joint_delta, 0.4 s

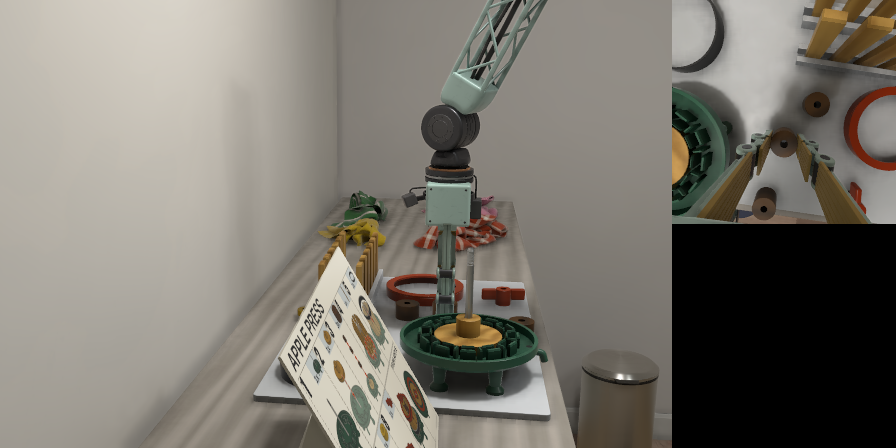R joints 24 37 114 0 28 -25, 665 -282 64, 1 0 -100, 0 -100 0, 46. Torso joints 157. Base. Camera 638 1205 558, 15 -96 -22, -99 -16 -1

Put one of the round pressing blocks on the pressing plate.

R481429495499577519492 B500500500
